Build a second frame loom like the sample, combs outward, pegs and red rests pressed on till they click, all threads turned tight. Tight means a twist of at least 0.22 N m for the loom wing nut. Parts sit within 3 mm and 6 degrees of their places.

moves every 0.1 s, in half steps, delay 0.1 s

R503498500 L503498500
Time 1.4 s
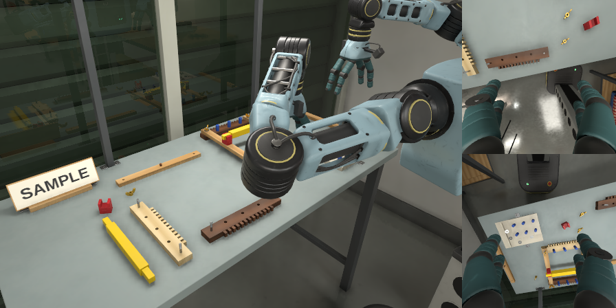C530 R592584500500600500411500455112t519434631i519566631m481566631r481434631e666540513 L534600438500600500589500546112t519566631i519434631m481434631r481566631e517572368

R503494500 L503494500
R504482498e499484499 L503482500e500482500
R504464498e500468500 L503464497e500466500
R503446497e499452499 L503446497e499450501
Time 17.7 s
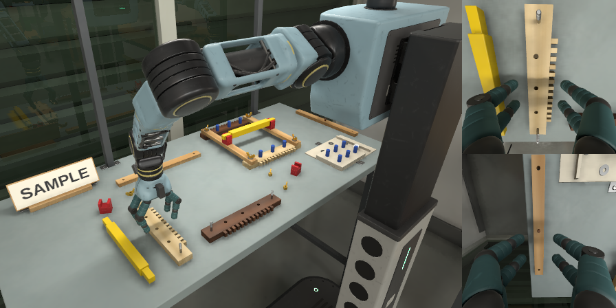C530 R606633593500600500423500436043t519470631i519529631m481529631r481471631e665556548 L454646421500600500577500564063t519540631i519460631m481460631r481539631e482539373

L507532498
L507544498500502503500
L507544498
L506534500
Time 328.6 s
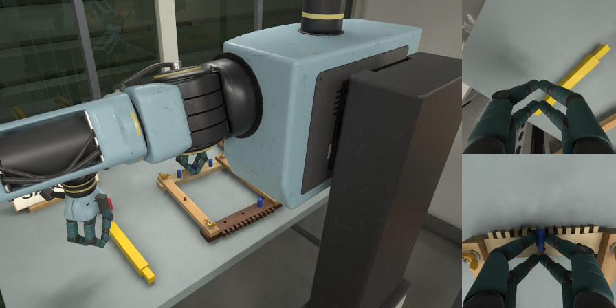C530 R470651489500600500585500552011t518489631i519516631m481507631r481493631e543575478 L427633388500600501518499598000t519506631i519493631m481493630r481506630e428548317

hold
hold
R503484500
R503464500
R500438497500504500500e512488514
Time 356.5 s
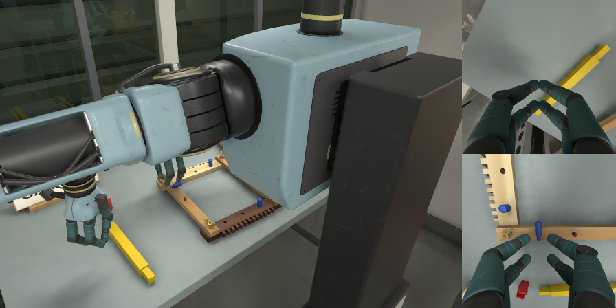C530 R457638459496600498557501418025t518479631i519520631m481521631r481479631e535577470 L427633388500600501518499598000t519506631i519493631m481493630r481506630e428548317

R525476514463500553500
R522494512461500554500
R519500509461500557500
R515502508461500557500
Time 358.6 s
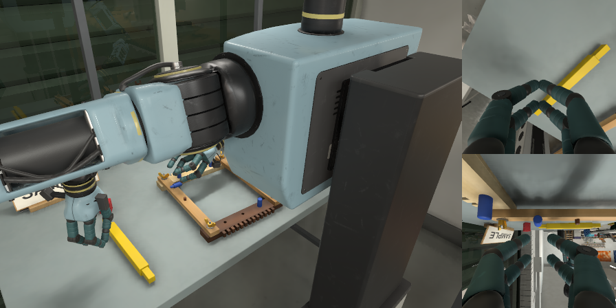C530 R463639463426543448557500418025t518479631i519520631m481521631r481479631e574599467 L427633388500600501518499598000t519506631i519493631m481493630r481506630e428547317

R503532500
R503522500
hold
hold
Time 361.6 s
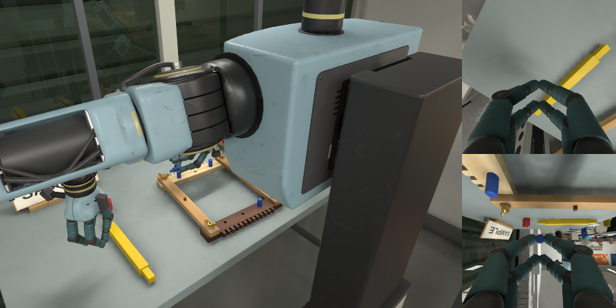C530 R463629464430548447561501420009t518489631i519515631m481507630r481495631e575596471 L427633388500600501518499598000t519506631i519493631m481493630r481506630e428547317

R511486526538464459500
R511492529542462457500
R513494528546460458500
R512494525549460461500
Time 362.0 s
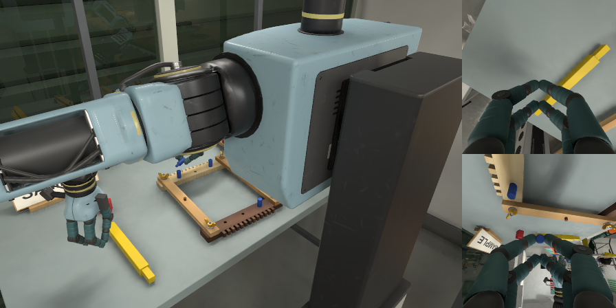C530 R465627468455573448576501435009t518489631i519515631m481507630r481495631e567586480 L427633388500600500518500598000t519506631i519493631m481493630r481506630e428548317

R512496525552460464500
R511496524552460467500
R512496522555460472500
R512496522557460476500e452466499
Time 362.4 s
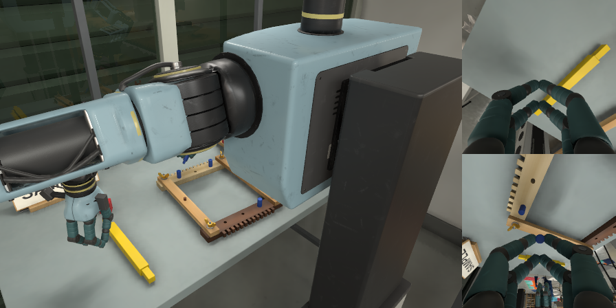C530 R467627473482592466589501455009t518489631i519515631m481507630r481495631e555577483 L427633388500600501518499598000t519506631i519493631m481493630r481506630e428547317

R515496522559460480500
R515498522559460480500
R515498522560462485500
R515498522560462490500
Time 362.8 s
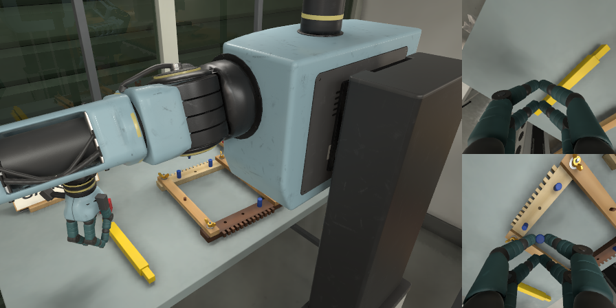C530 R470627478498600498597501478009t518489631i519515631m481507630r481495631e548571483 L427633388500600501518499598000t519506631i519493631m481493630r481506630e428548317

R516500521561460493500
R516504521558462496500
R515526516548468498500 Lm500504498
R512548511534478499500
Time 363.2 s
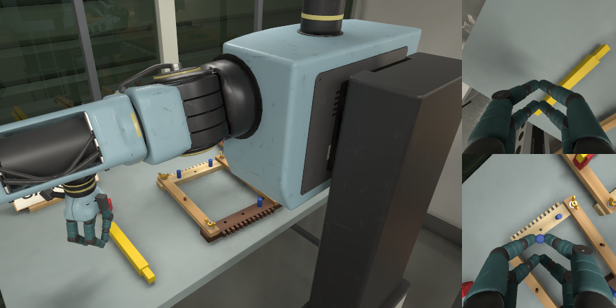C530 R472628482499595532600501501009t518489631i519515631m481507630r481495631e546568484 L427633388500600501518499598000t519506631i519493631m481493630r481506630e428548317

R509574505520488499500
R504584501 Lm500504499
R503574500
R503552500
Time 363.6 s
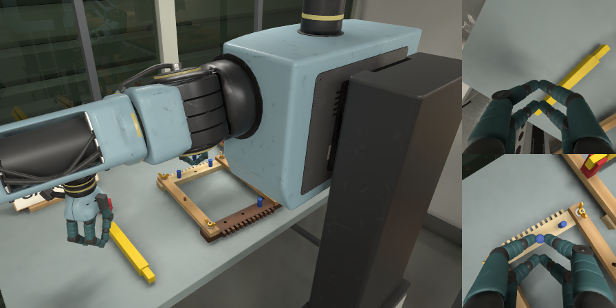C530 R473640484497590543600500508009t518489631i519515631m481507630r481495631e546571482 L427633388500600501518499598000t519506631i519493631m481493630r481506630e428548317

R504528498
hold
hold
R503500500
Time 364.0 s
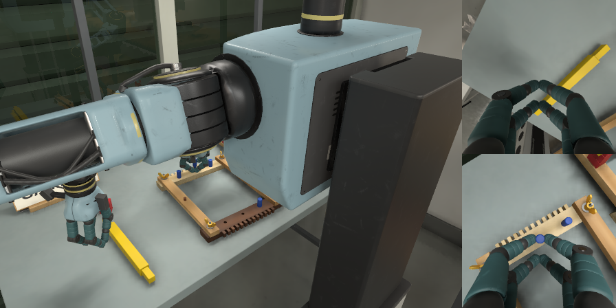C530 R473645484496590543600500508009t518489631i519515631m481507630r481495631e545573480 L427633388500600501518499598000t519506631i519493631m481494631r481507631e428548317

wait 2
R501504501496500499500
R502508504490500499500 Lm500503498
R502510504
R503508503
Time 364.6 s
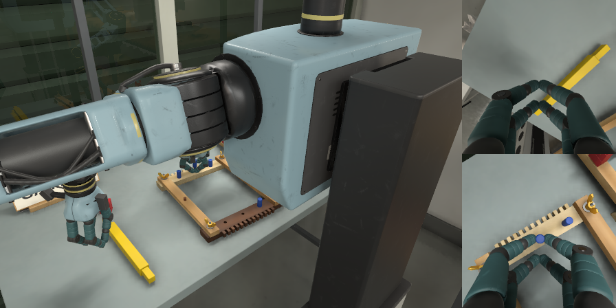C530 R472645484497591541600500508009t518489631i519515631m481507630r481495631e545574480 L427633388500600501518499598000t519506631i519493631m481494631r481507631e428548317

R503508500
R503510500
R503510500
R503510500
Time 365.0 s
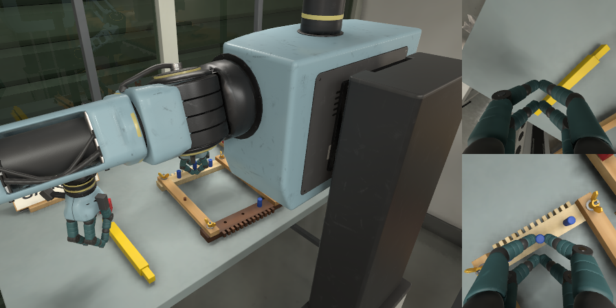C530 R472647484497592539600500508009t518489631i519515631m481507630r481495631e545574480 L427633388500600501518499598000t519506631i519493631m481493630r481506631e428548317

R503506500
hold
hold
R503504500
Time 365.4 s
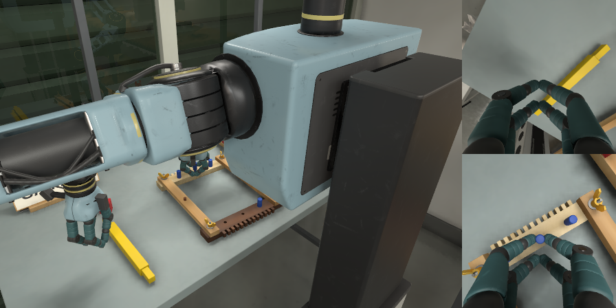C530 R473649484497592539600500508009t518489631i519514631m481507630r481495631e545575480 L427633388500600501518499598000t519506631i519493631m481493630r481506631e428548317

R503506500
R503510500
R503510500
hold
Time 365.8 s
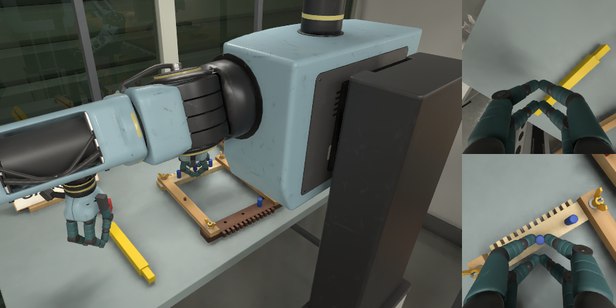C530 R472649484497592540600500508009t518489631i519514631m481507630r481495631e545575479 L427633388500600501518499598000t519506631i519493631m481493630r481506631e428548317

R503504500500500500500
R503500500
R503498500t500504499i500494498m500495498r500505498
Rt500501499i500498499m500498499r500502499
Rt500499500i500501500m500501500r500499500
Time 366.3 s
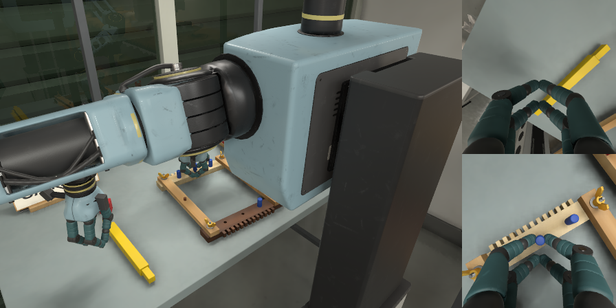C530 R472650484497592540600500508009t518489631i519515631m481507631r481495631e545575479 L427633388500600501518499598000t519506631i519493631m481493630r481506631e428548317

Rt500497500i500503500m500503500r500497500
Rt500495500i500505500m500505500r500495500
Rt500491500i500509500m500510500r500488500
Rt500494500i500505500m500509500r500489500
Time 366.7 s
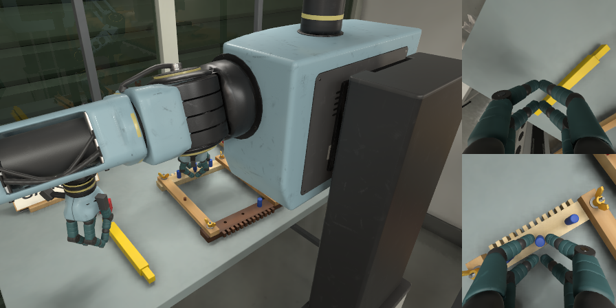C530 R473650484497592540600500508017t518485631i519518631m481511631r481491631e545575479 L427633388500600501518499598000t519506631i519493631m481493630r481506631e428548317

R503498500t500497500i500499500m500507500
R503496500i500497500r500496500
R503490500
R503480500
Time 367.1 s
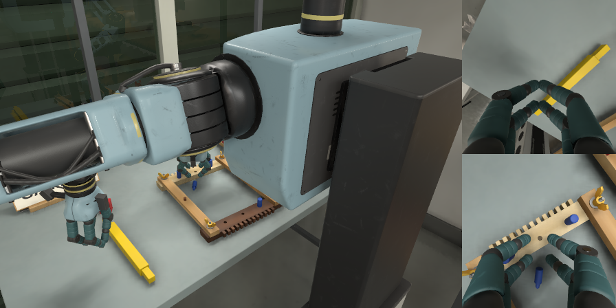C530 R473649484497592540600500508023t518480631i519520631m481519631r481481631e545575479 L427633388500600501518499598000t519506631i519493631m481493630r481506631e428548317

R503462500
R503448503497500500500 Lm500504499
R503454503480500498500
R504470504463500496500
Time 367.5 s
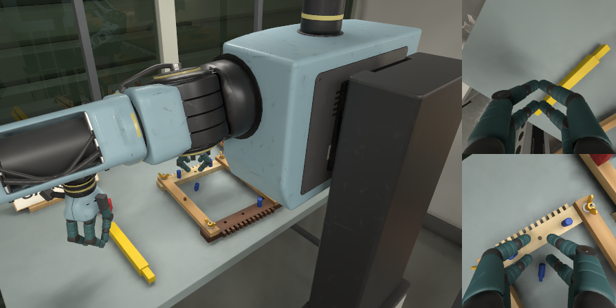C530 R473643484497592539600500508023t518480631i519519631m481519631r481481631e546573481 L427633388500600501518499598000t519506631i519493631m481493630r481506631e428548317

R504484504449500497500
R504492504446500497500
R504494504453500498500
R503496503466500499500
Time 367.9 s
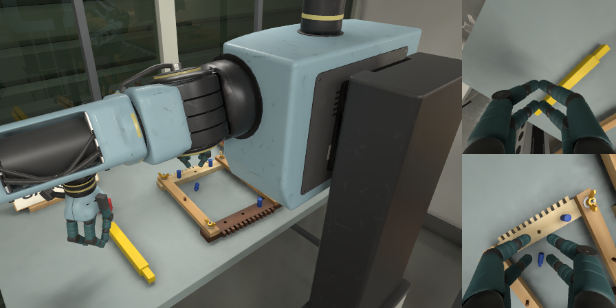C530 R473641484500600509600500508023t518480631i519519631m481519631r481481631e549571483 L427633388500600501518499598000t519506631i519493631m481493631r481506631e428548317

hold
R503498500492500500500
hold
hold
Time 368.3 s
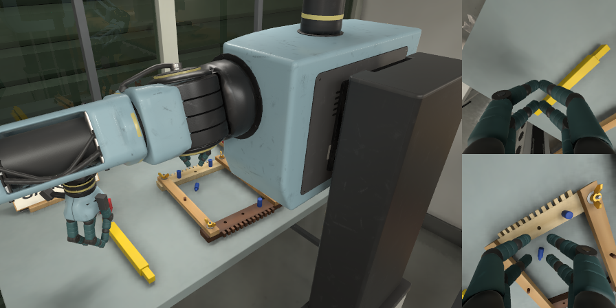C530 R473640484500600500600500508023t518480631i519519631m481519631r481481631e549572483 L427633388500600501518499598000t519506631i519493631m481493631r481506631e428548317

hold
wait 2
R503506497
R504510498501500499500t500505500i500495500m500496500r500505500 Lm500503498
R504510498
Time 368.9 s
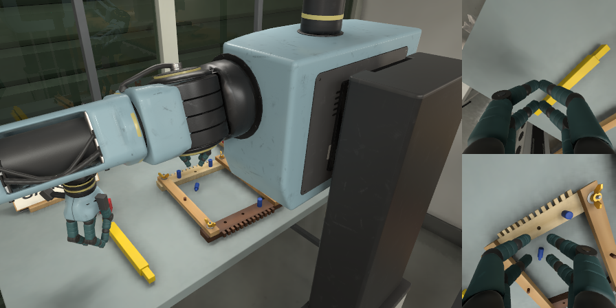C530 R473641484500600500600500508023t518480631i519519631m481519631r481481631e549572483 L427633388500600501518499598000t519506631i519493631m481493631r481506631e428548317

Rt500505500i500495500m500496500r500505500
Rt500505500i500495500m500496500r500505500
Rt500505500i500495500m500496500r500505500
Rt500505500i500495500m500496500r500505500
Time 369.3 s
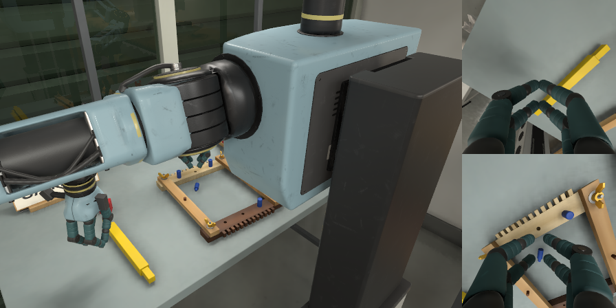C530 R473642484501600500600499508010t518487631i519513631m481514631r481487631e548572483 L427633388500600501518499598000t519506631i519493631m481493630r481506631e428548317

R503500500t500505500i500495500m500496500r500505500
Rt500505500i500495500m500496500r500505500
Rt500505500i500495500m500496500r500505500
Ri500496500m500496500r500504500
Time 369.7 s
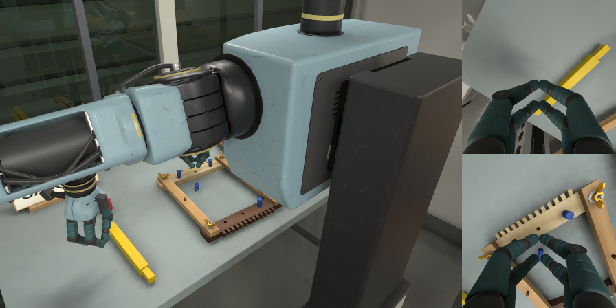C530 R473642484501600500600499508000t518493631i519508631m481510631r481493631e548572483 L427633388500600501518499598000t519506631i519493631m481493630r481506630e428548317

Rm500496500
Rt500502499i500497499m500499500r500502499
Rt500505498i500493497m500495498r500507497
hold
Ri500493497
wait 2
R504490498t500503498i500495497m500497498r500504498
R504478496t500495499i500503498m500503499r500496499
R505460483499504501500t500487500i500511500m500510500r500487500
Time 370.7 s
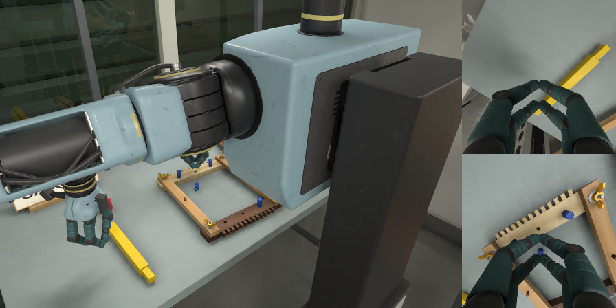C530 R473642484501600500600499508000t518495631i519507632m481508631r481495631e548572483 L427633388500600501518499598000t519506631i519493631m481493630r481506630e428548317

R506448467499506501500t500485500i500514500m500512500r500485500
R507452442499512501500t500490500i500511500
R509470425499516501500i500506500 Lm500504499
R511502423500516500500
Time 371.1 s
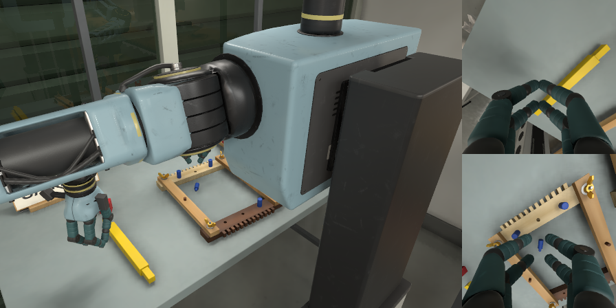C530 R474634479500600500600500505022t518481631i519518631m481518631r481482631e550570485 L427633388500600501518499598000t519506631i519493631m481493630r481506630e428548317

R509532437500514500500
R507558463
R505570483
R504562496
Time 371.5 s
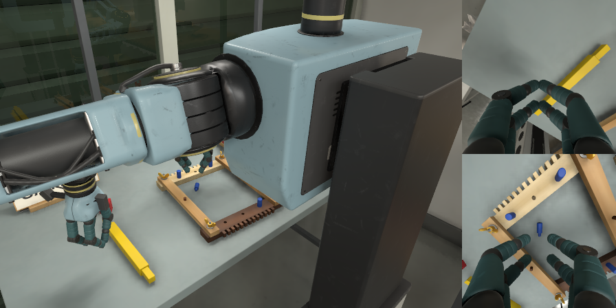C530 R475639468500600500600500496024t518480631i519520631m481521631r481480631e549575482 L427633388500600501518499598000t519506631i519493631m481493631r481506631e428548317

R503544500
R503524500
hold
hold
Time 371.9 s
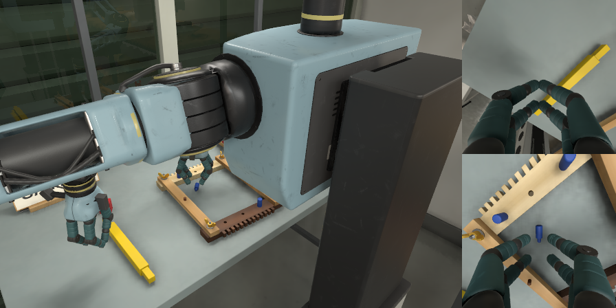C530 R475647468500600500600500496024t518480631i519520631m481521631r481480631e549577481 L427633388500600501518499598000t519506631i519493631m481493631r481506631e428548317

hold
R503508500
R504520501
R504532501
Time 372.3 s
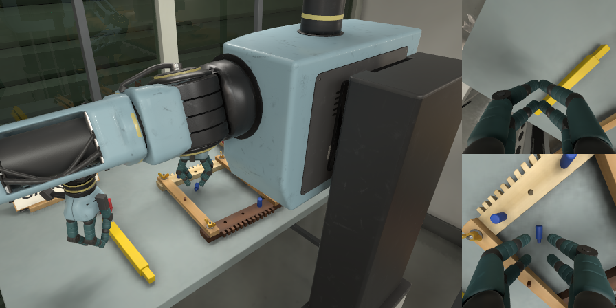C530 R475648468500600500600500496024t518480631i519520631m481521631r481480631e549577480 L427633388500600501518499598000t519506631i519493631m481493631r481506631e428548317

R503536500
R503536500500500500500
R503532500
R503522500
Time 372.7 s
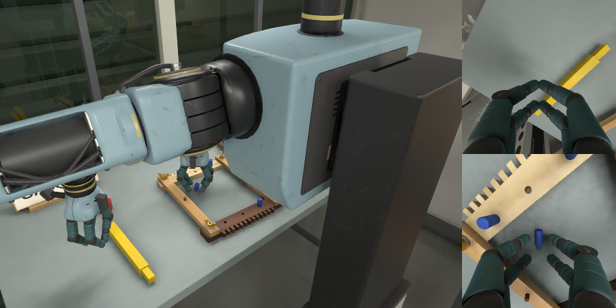C530 R475654468500600500600500496024t518480631i519520631m481521631r481480631e549579479 L427633388500600501518499598000t519506631i519493631m481493631r481506631e428548317

R503510500
hold
Rt500504500i500495500m500496500r500505500 Lm500503498
hold
Rt500504500m500496500
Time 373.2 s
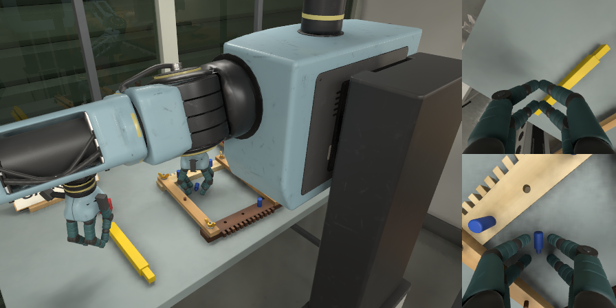C530 R475656468500600500600500496023t518481631i519520631m481520631r481480631e548580478 L427633388500600501518499598000t519506631i519493631m481493630r481506631e428548317

Rt500504500i500495500m500496500r500505500
Rt500504500i500495500m500496500r500505500
Rt500504500m500496500r500505500
Rt500504500i500495500m500496500r500505500
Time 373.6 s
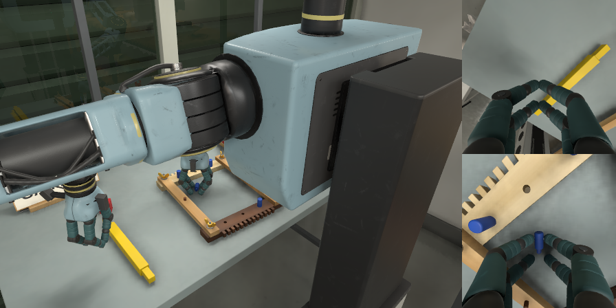C530 R475656468500600500600500496013t518486631i519515631m481515631r481486631e548580478 L427633388500600501518499598000t519506631i519493631m481493630r481506630e428548317

Rt500499500i500501500m500496500r500505500
Rm500496500r500505500
Rm500496500r500505500
Rm500496500r500504500
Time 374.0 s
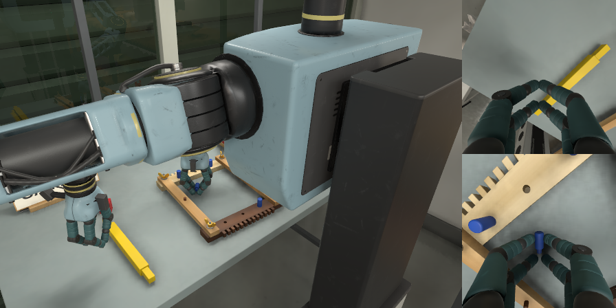C530 R475656468500600500600500496012t518486631i519514631m481511631r481492631e548580478 L427633388500600501518499598000t519506631i519493631m481493630r481506630e428548317

Rm500496500
Rm500495500
Rt500503499i500496499m500496498r500504498
Rt500506498i500491497m500492496r500509496
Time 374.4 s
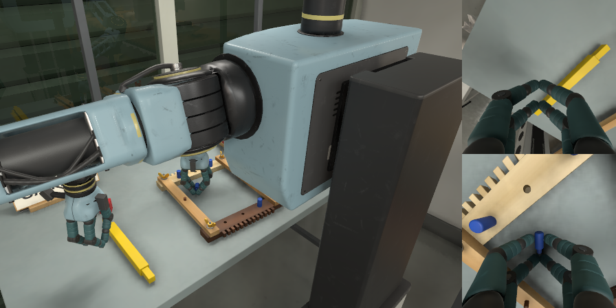C530 R475656468500600500600500496013t518486631i519515631m481507631r481494631e548580478 L427633388500600501518499598000t519506631i519493631m481493630r481506630e428548317

hold
hold
hold
R503484500
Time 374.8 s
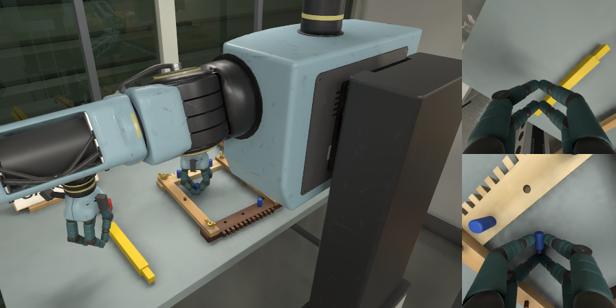C530 R475656468500600500600500496009t518488630i519513631m481507631r481495631e548580478 L427633388500600501518499598000t519506631i519493631m481493630r481506630e428548317

R503462500
R501430501
R501410499500504500500
R496416496499512499500
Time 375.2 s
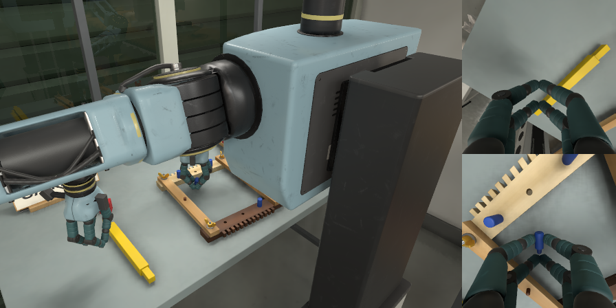C530 R475649468500600500600500496009t518488630i519513631m481507631r481495631e549578480 L427633388500600501518499598000t519506631i519493631m481493630r481506630e428548317

R487436491499522499500 Lm500504499
R477464490499534499500
R472484486500546500500
R470496483500552500500
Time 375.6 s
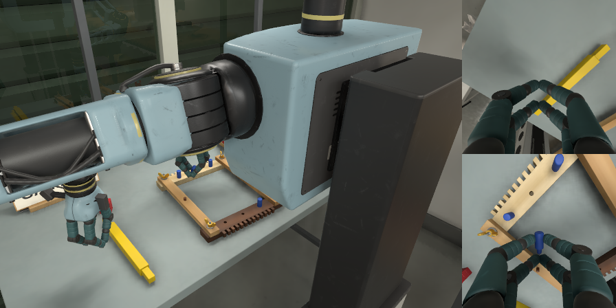C530 R471639466500600500598500478009t518488630i519513631m481507631r481495631e546574480 L427633388500600501518499598000t519506631i519493631m481493630r481506631e428548317

R470498483500556500500
R470498486500556500500
R470498486500556500500
R471500484500556500500
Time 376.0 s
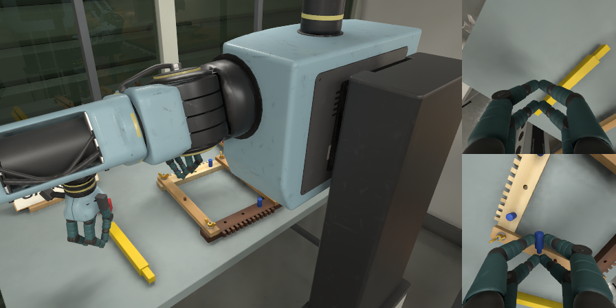C530 R466638464501600500585499448009t518488630i519513631m481507631r481495631e541575476 L427633388500600501518499598000t519506631i519493631m481493630r481506631e428548317

R470502483500556500500
R471510484501552501500
R472520486501546501500
R480530490501534501500
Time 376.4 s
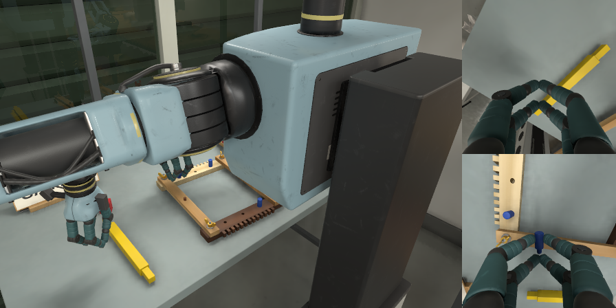C530 R461640461501600500567499426009t518488630i519513631m481507631r481495631e537576473 L427633388500600501518499598000t519506631i519493631m481493630r481506631e428548317

R488534492500520500500
R496526496
hold
hold
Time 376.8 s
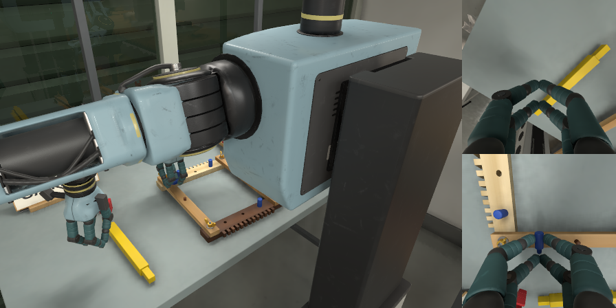C530 R458645460501600500558499418009t518488630i519513631m481507631r481495631e533577468 L427633388500600501518499598000t519506631i519493631m481493630r481506631e428548317

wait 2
R503504500500500503500
R504510501
R504514501
R504514501t500503499i500495498m500495497r500506497
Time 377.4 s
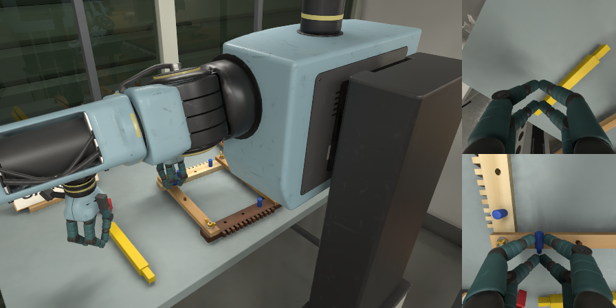C530 R458646460500600500558500418009t518488630i519513631m481507631r481495631e534578468 L427633388500600501518499598000t519506631i519493631m481493630r481506631e428548317

Rt500501499i500498499m500498499r500502499
Rt500499500i500501500m500501500r500499500
Rt500497500i500503500m500503500r500497500
Rt500495500i500505500m500505500r500495500
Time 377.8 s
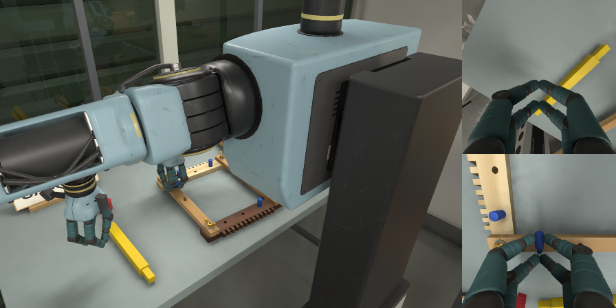C530 R458648460500600500558500419011t518487630i519514631m481508631r481494631e534578468 L427633388500600501518499598000t519506631i519493631m481493630r481506631e428548317

Rt500491500i500509500m500512500r500486500 Lm500503498
Rt500495500i500505500
hold
Rt500500501 Lm500503499
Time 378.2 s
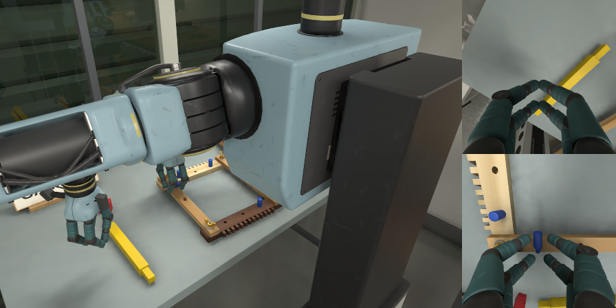C530 R458648460500600500558500418025t518479630i519521631m481517631r481484631e534578468 L427633388500600501518499598000t519506631i519493631m481493630r481506630e428548317

Rr500498500
hold
hold
R503490500
R503478500
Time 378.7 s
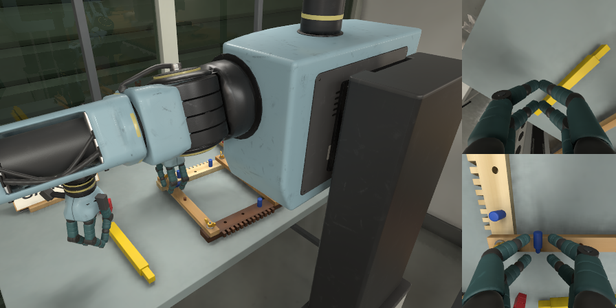C530 R458648460500600500558500418026t518479631i519521631m481521631r481479631e534578468 L427633388500600501518499598000t519506631i519493631m481493630r481506630e428548317

R503454500500500503500e507494510
R506436500497500506500
R512428505487500520500
R519434509475500534500
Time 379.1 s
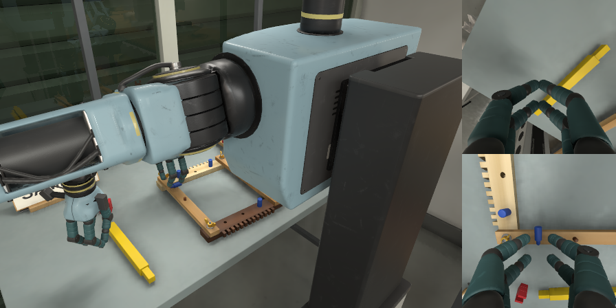C530 R458640460497600499558501418026t518479631i519521631m481521631r481479631e535577470 L427633388500600501518499598000t519506631i519493631m481493630r481506630e428547317

R520456510467500545500
R520478510464500551500
R517494508461500554500
R515500508460500556500
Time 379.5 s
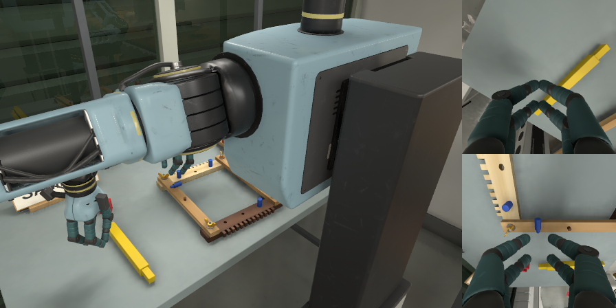C530 R461633461469592478558500419026t518479631i519521631m481521631r481479631e555582479 L427633388500600501518499598000t519506631i519493631m481493630r481506630e428547317

R513502507460500556500
R513502507460500556500 Lm500504498
R513504507461502557500
R512504508463502555500
